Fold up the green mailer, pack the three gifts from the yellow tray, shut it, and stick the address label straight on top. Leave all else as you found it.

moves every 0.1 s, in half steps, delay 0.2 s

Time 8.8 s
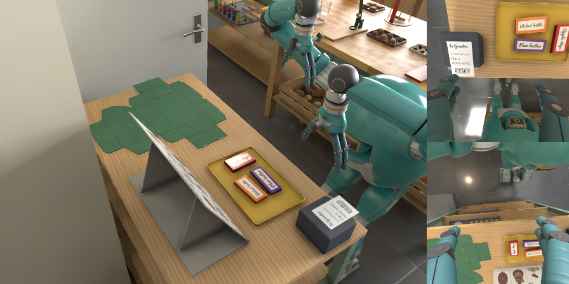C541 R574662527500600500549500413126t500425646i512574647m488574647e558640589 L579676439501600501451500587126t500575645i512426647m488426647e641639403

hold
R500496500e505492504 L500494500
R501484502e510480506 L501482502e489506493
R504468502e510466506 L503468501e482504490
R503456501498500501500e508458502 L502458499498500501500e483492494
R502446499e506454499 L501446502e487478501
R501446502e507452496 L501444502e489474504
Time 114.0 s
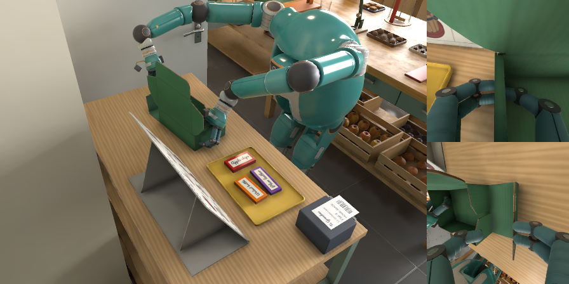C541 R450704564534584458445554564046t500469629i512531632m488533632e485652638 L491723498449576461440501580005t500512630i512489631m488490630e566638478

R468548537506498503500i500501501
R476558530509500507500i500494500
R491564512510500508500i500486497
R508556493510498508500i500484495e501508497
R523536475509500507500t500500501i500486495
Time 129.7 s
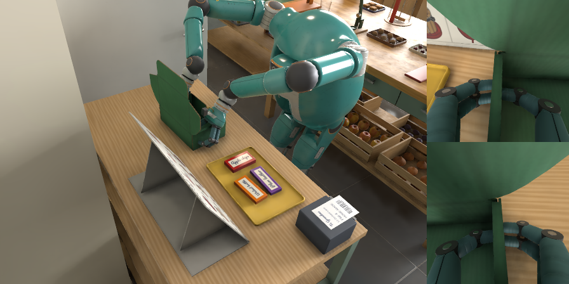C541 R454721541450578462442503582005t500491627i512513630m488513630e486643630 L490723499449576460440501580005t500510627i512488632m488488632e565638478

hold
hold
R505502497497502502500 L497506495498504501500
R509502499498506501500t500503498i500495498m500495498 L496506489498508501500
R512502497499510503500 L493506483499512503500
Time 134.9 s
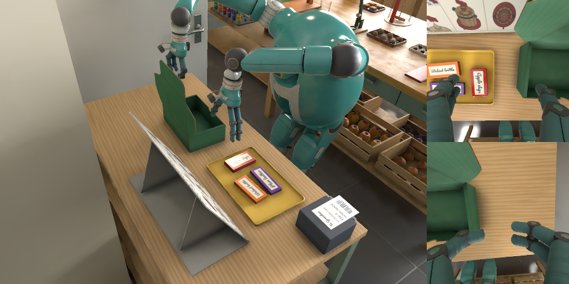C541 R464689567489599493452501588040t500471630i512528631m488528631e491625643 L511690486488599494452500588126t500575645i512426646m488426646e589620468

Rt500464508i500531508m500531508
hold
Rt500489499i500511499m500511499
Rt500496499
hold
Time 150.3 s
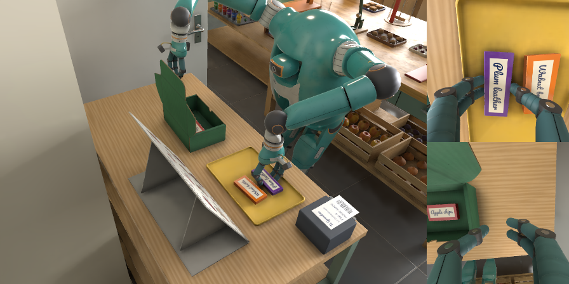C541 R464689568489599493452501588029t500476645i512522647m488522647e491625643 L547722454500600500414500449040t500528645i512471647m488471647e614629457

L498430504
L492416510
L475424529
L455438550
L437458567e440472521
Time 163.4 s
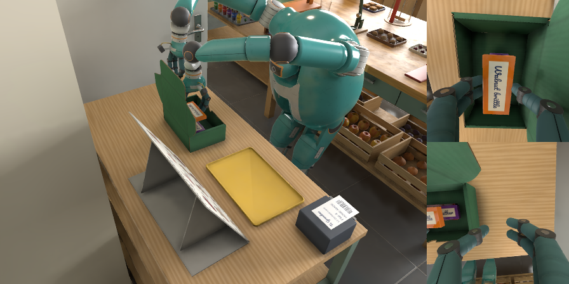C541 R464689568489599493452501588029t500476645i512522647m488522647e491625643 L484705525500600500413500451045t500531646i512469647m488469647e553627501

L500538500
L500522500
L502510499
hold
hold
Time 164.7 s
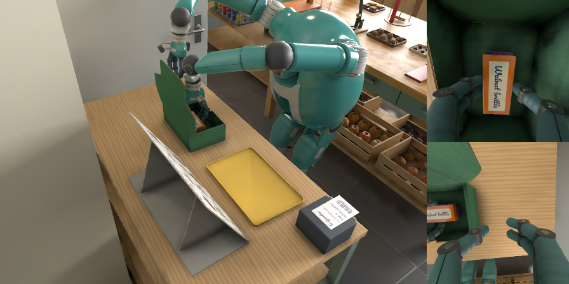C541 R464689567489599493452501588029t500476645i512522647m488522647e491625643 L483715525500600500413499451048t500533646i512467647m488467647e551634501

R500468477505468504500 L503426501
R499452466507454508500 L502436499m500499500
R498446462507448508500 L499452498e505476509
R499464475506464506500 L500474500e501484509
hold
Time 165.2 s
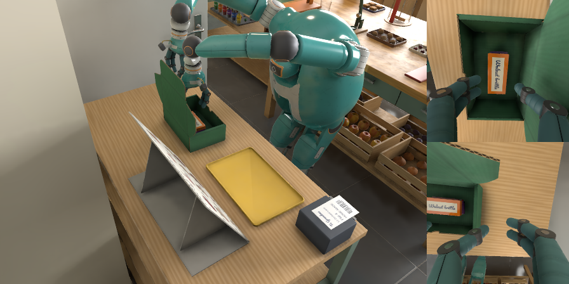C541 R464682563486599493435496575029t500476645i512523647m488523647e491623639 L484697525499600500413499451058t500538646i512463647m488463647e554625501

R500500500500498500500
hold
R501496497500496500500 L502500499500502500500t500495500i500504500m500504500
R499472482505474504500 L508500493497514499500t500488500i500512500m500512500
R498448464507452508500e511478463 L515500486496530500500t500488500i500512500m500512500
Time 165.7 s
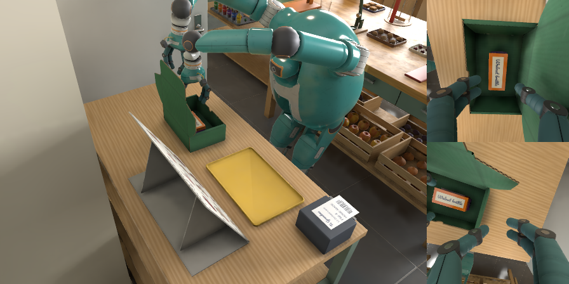C541 R464678560485599493423493564029t500476645i512523647m488523647e492622635 L483694525499600500413499451058t500538646i512463647m488463647e554623502

R499438454510440508500 L523500480494546501500t500498500i500501500m500501500
R500436453510438508500 L529498474492556502500t500490497i500508498m500507498
R500436456510436508500 L530500473491562501500t500496500i500504500m500504500
R498436457510436508500 L531498475489562502500t500490497i500508498m500508498
R498436457508438509500 L531500475489562502500t500482494i500514496m500514496
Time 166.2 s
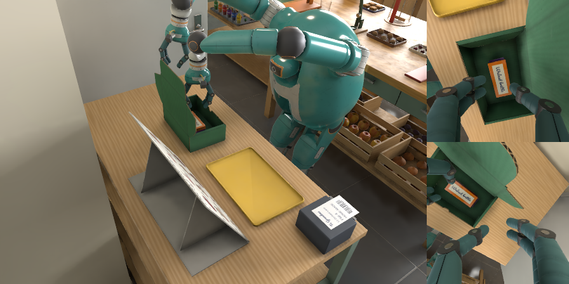C541 R464665551482598493405484526029t500476645i512523647m488523647e494618626 L488694521498600495402497481040t500528646i512471647m488472647e558621497

R499438454508438509500 L532498472492562502500t500497500i500502500m500502500
R498444445508438509500 L532500472492560502500t500506502i500498501m500498501
R497456437510444508500 L530500473491560501500t500511504m500494503
R497486437506464506500 L530500473491562501500i500496501e535492468
R497512444502486503500 L530500473491562501500
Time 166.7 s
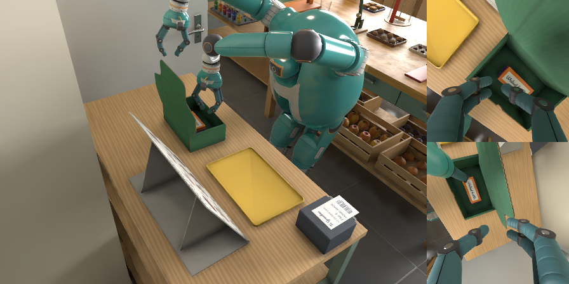C541 R463648538478597489408476468029t500476645i512523647m488523647e500614612 L497693514491599490408495539019t500517644i512481645m488481645e567618486

R497516467 L531506475489560502500
L530518476492558502500
L520536483494538501500
L509548492497518499500
L502536499
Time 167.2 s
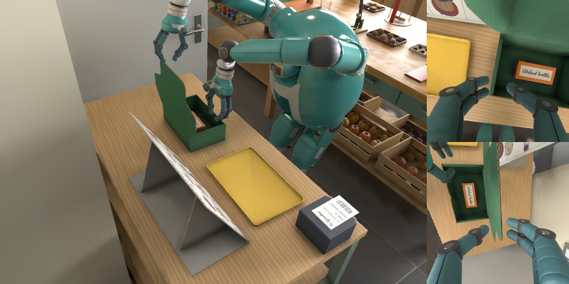C541 R463648527477597488416474453029t500476645i512523647m488523647e506616598 L505695507483598490444499583029t500524646i512477646m488477647e578618476

L499512498
R500500500
hold
R500502500t500504500i500496500m500496500 L500502500t500496500i500503500m500505500
R496510498t500505500i500495500m500495500 L500510500t500488500i500511500m500512500
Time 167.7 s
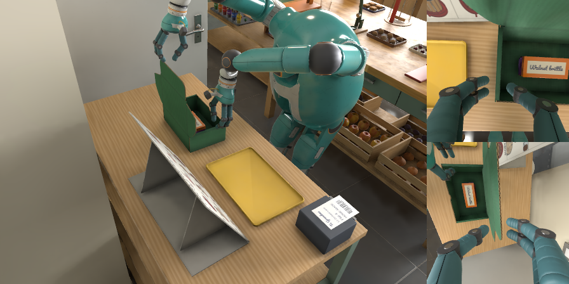C541 R463647527477597488416474453029t500476645i512523647m488523647e506616598 L506702506482598490451500587029t500524646i512477646m488477647e578621474

R492522495501498497500i500495500m500495500 L500522500
R490532494t500505500i500495500m500495500 L502532499t500497499i500502500m500503499
R490536494502500496500t500505500i500495500m500495500 L502538499t500487495i500510497m500511496
R490532494t500505500i500495500m500495500 L502534499t500498499i500501499m500502499e493512500
R492526495t500505500i500495500m500495500 L502528496t500488496i500509497m500510497e496506500
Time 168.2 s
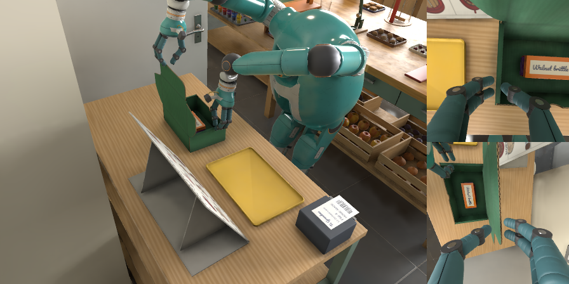C541 R461652526478597488416475452019t500481645i512518647m488518647e505618597 L506706505482598490451500587010t500514645i512486646m488487647e577623474

R496516498t500505500i500495500m500495500 L503518498t500481490i500514494m500516493
Rt500505500i500494500m500495500 L502510499500500500500t500475486i500517492m500520491
Rt500505500i500494500m500495500 Lt500478488i500515494m500518492
Rt500505500i500494500m500495500 Lt500480490i500514495m500517493
Rt500503500m500495500 Li500513495m500516493
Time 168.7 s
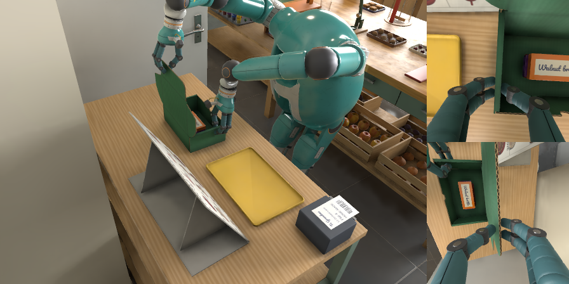C541 R460657525479597489415477452005t500489645i512511647m488511647e504621596 L507711505481598490451500587004t500510644i512490645m488490645e576625474

Rt500511495i500491496m500492496 Lt500481490
Rt500521487i500483490m500484491 Lt500481491i500512495
Rt500529480i500476486m500477487 Lt500482491m500515494
Rm500478487
Rt500528482i500476487m500477488 Lt500483492i500511496m500514494
hold
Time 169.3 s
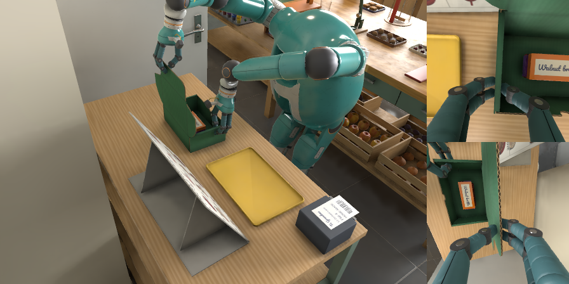C541 R460658525479597489415477452000t500493644i512507646m488507646e504621596 L507711505481598490451500587004t500511644i512490645m488490645e576625474

hold
hold
Lt500484492i500510496
R498494501 Lm500513495
Lt500484493
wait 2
R510500506495500508500
R521502513491500517500 Lt500485493i500509497
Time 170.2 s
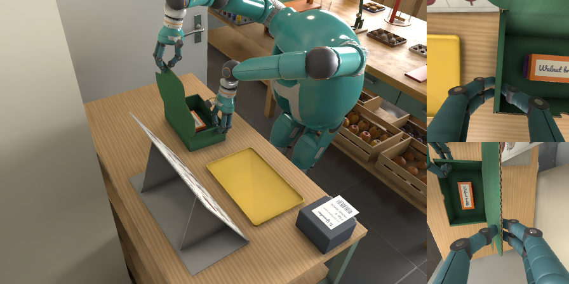C541 R460657525479597489415477452000t500493644i512507647m488506646e504621596 L507711506481598490451500587004t500511644i512490645m488489646e576625474

R527504519489500520500 Lt500486493m500512495
R525506515487500521500e482478568 Li500508497
R520512511486500524500 Lt500487494
R519516509485500525500 L502506496
R519522509485500525500
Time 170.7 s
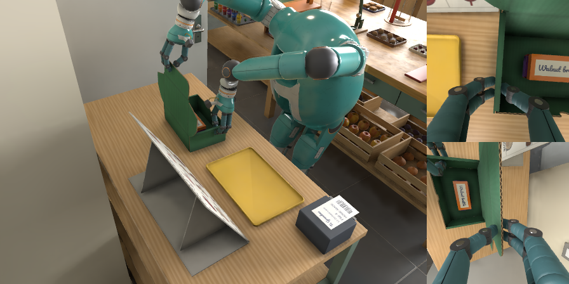C541 R464658528466592482420461455000t500493644i512507647m488507646e499617611 L507711506481598490451500587004t500511644i512489645m488489646e576625474

R518530510486498527500t500526484i500475486m500476487
R517538509487498529500
R514548508487500529500
R510556506485500530500t500526484i500475487m500476487
R508562505485500530500 Li500507497
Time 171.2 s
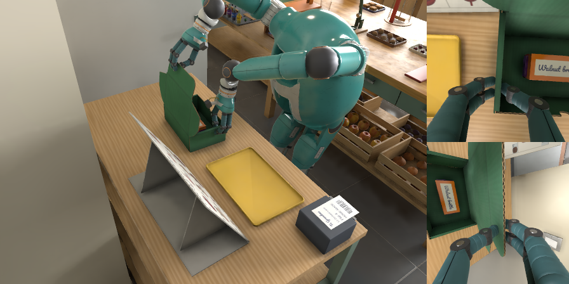C541 R470659531443576468434435463000t500495643i512508647m488508647e497614623 L507711506481598490451499587004t500511644i512489645m488489646e576625474

R505562504486500527500t500519488i500471485m500472485
R503562501487500526500t500514491
R500564500490500522500e489532477
R497562499493500516500t500510494i500466483
R495558496498500508500
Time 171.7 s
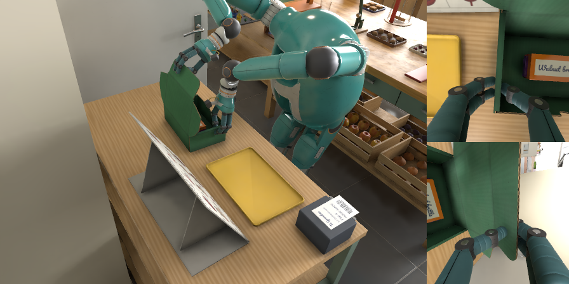C541 R473666533424549457457413477000t500507636i512516649m488516649e495617625 L507711506481598490451499587004t500511644i512489645m488489646e576625474

hold
R494536497507500496500
L502506496
hold
Rt500517489m500465483
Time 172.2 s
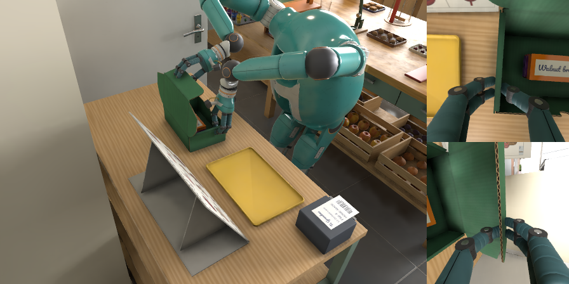C541 R473671533419536454468407483000t500502640i512518650m488518649e493622622 L507711506481598490451499587004t500511644i512489645m488490646e576625474

hold
L499502498500500500500
hold
hold
Rt500517487
L499502498
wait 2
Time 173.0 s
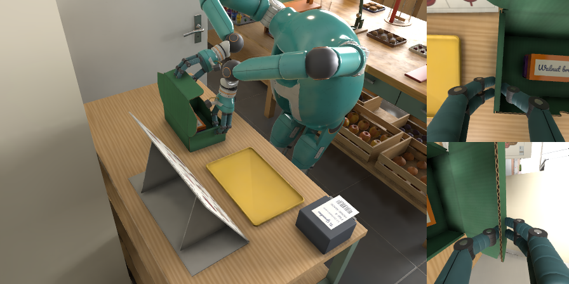C541 R473671533419536454468407483000t500502640i512518650m488518649e493621622 L507711506481598490451500587004t500511644i512489645m488489646e576625474

hold
R499504498511500487500t500514491i500471487m500472488 Lt500489495i500506498m500510496
R500484500516500476500t500506497i500488496m500489496 Lt500496498i500502499m500504498
R498472501518502471500t500499500i500501500m500501500 Lt500501500i500499500m500499500
R497470499519502470500t500497501i500503500m500503500 Lt500502500i500498500m500498500
R496474498518500471500t500495501i500504500m500504500 Lt500503500i500497500m500497500
R499478498513500479500t500495501i500505500m500505500 Lt500504500i500496500m500496500
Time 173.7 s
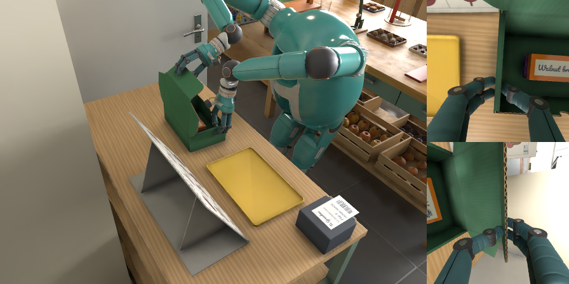C541 R473667533424549457457413476000t500502639i512517650m488517649e495617625 L507711506481598490451500587006t500512644i512489645m488489646e576625474

R499488498503500494500t500484503i500507498m500508498 L502498499t500510500i500491500m500491500
R499492498493500509500t500481504i500505497m500505498 L502490499i500492501m500491501
R505492504494500510500t500483504i500502497m500502498 L502472499t500507501i500493501
R515488510t500489503i500500499m500499499 L503456498499504498500
R525480515i500499499 L510440485501522502500
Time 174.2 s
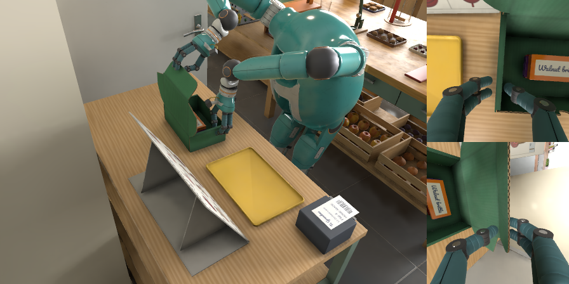C541 R473662533430560461448420471019t500488642i512524648m488525648e497613626 L507710505481598490451499587023t500521645i512481646m488481646e576624474

R528478523500500496500t500497501i500499500 L517428469501542506500m500499500
R511480542501498478500t500498500 L521422460500550507500
R488488563503498459500i500499500 L519426461500552507500
R471494573504496447500t500499500e498512599 L505436465500554507500
R464498570503496445500e500518583 L492446463498554508500e539500487
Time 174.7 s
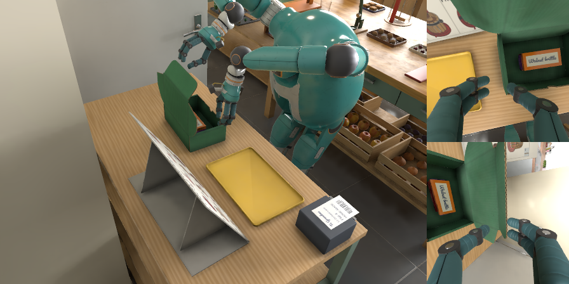C541 R478657539433563460444422471030t500477645i512524647m488524647e498610633 L510692500475597495475498597029t500524646i512478646m488478647e589620468

R454502555501496446500m500499500 L482454462498554508500
R443510538501496446500 L474458464500552507500
R429520521502496448500 L468468465500552507500
R419528508502496452500 L466472466500550507500
R422532497502496460500 L468476470500546507500
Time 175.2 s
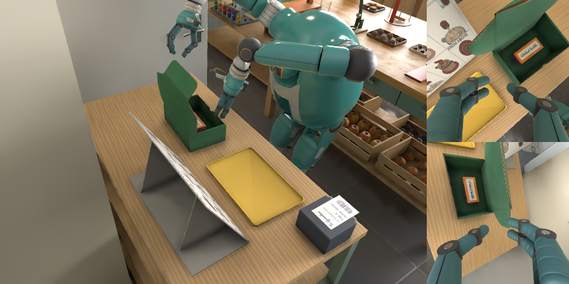C541 R468657555472587459415458468030t500476645i512523647m488523647e496616651 L507677490468594509524499597029t500524646i512478646m488477647e598621464

R431532494502496464500 L470478473500542507500
R442536492501496469500 L471480475500542507500
R466544485499500482500 L466480474500546507500
R487546482500502493500 L462490476500546507500
R497528490 L467514491499532505500
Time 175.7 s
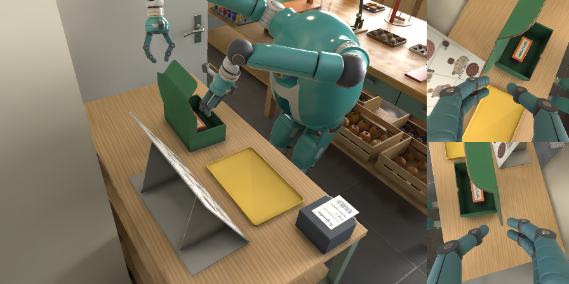C541 R449665555508591460407492463030t500476645i512523647m488523647e490627635 L498670482468592523562502578029t500524646i512478646m488477647e591625464

L477534504499516503500
R500500500 L487526505498506501500
hold
hold
hold
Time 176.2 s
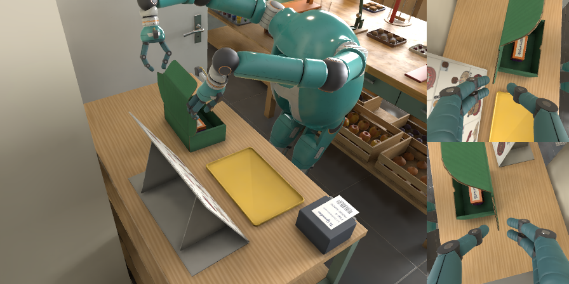C541 R448671553511591460407496464030t500476645i512523647m488523647e489631632 L491673480471591530579505560029t500524646i512478646m488477647e582630467

hold
hold
R500502500
R500504500
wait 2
R500502500i500499499m500498499 L500502500t500499500m500501500
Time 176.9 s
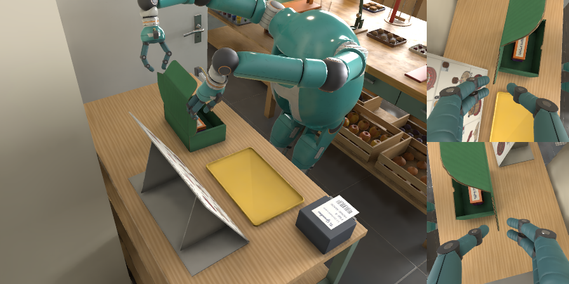C541 R448671553511591460407495464030t500476645i512523647m488523647e488631632 L491673480471591530579505561029t500524646i512478646m488477647e582630467

R502510496t500505500i500494499m500494499 L495512503t500495500i500504500m500505500
R506520494i500495500m500494500 L490522506502502499500e490504506
R508532490501502497500 L483532510t500495500i500504500m500505500
R507536489t500505500i500496500m500496500 L479534512501502497500t500495500i500504500m500505500
R508536490501502497500t500504500i500495500m500495500 L483536510t500495500i500504500m500505500
R507524491502502499500t500504500i500495500m500494500 L487526505t500495500i500504500m500505500
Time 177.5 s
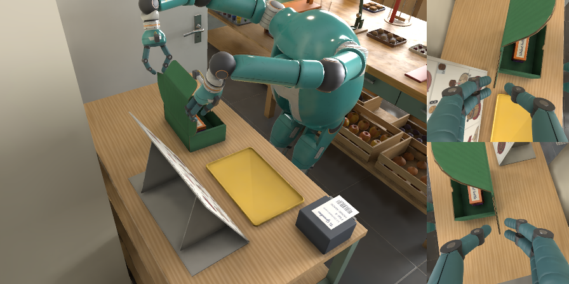C541 R449675551511591460407496465021t500480645i512519647m488518647e488632632 L489676481472591531580504560021t500519646i512481646m488482647e580631468

R504514495t500505500i500495500m500495500 L493514504500502500500t500495500i500504500m500505500
Ri500495500m500495500 Lt500495500i500504500m500505500
Rt500504500i500495500m500499500 Lt500495500i500504500m500505500
Rt500505500i500495500 Lt500495500i500504500m500505500
Ri500495500 Lt500495500i500504500m500505500
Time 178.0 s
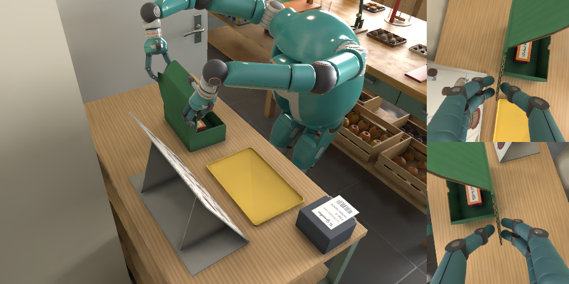C541 R450681550512591461406497466008t500487645i512513647m488512647e488635632 L486682483474591532581503559008t500512646i512486646m488488647e576634470

Rt500505500i500495500 Lt500500499i500504500m500501499
Rt500503500i500499500m500499500 Lt500501499i500504500
Rt500504498i500496498m500495498 Li500505500
Rt500509495i500491495m500490496 Lt500498499i500499500m500502499
Rt500513493i500488494m500488495 Lt500492497i500503498m500506498
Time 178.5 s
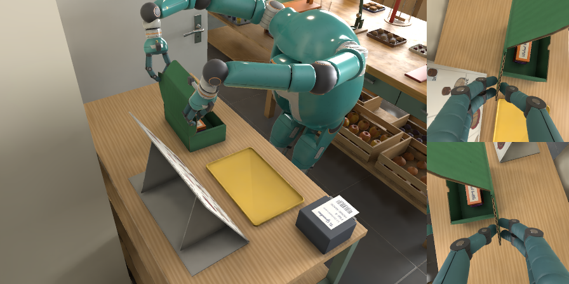C541 R450681550512591461406497466001t500492646i512508647m488512647e488635632 L486682483473591532581503559002t500510646i512492646m488490647e576634470

Lt500487494i500506496m500509496
Ri500489495 Lt500484493i500510495m500512495
Lt500486493m500512495
hold
L499498498t500487494
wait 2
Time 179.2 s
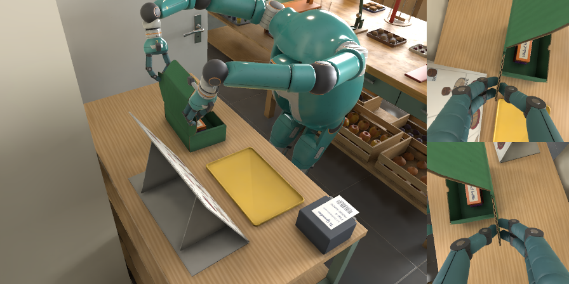C541 R450681550512591461406497466000t500493645i512507646m488509646e488635632 L486682483474591532581503559000t500508645i512494645m488492646e576634470

L502498499
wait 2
R509502504500524500500e505482527 L508500505500476500500
R518502508498548501500 L516502511503452501500
R529502511498558501500 L524500521502440503500
R535504508497562499500 L524502525502436503500e549462485
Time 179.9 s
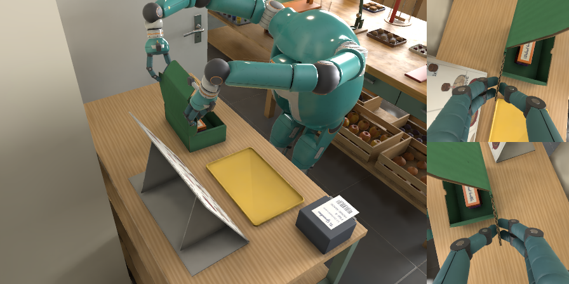C541 R451681550507591460403497477000t500493645i512507646m488509646e488633634 L487683484470591528573503568000t500508645i512494645m488491646e578633469

R538504501496566500500e519454533 L521502532503434505500e540450497
R539506496493568504500 L517504537502434508500i500508497m500514494
R541506490494570506500 L513504541501432509500
R540506481493572504500 L505502544502428508500
R537506476492572502500 L499504545503428510500t500488494i500510495
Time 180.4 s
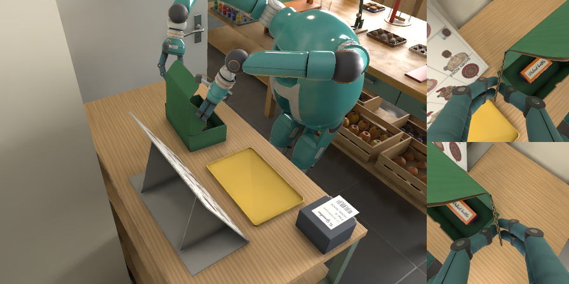C541 R460682551481589460407496536000t500494644i512507646m488510646e492623645 L493683490455589506522504597000t500507645i512493646m488491647e590623466

R535508473488570507500 L496506544504430514500e463462543
R533512474484564512500e516468440 L496510544500434521500
R533520485482546520500 L505518536495452526500i500512494m500510496
R531526498480528528500i500486494 L516524528489472532500
R529532506479512531500 L522530522485488534500
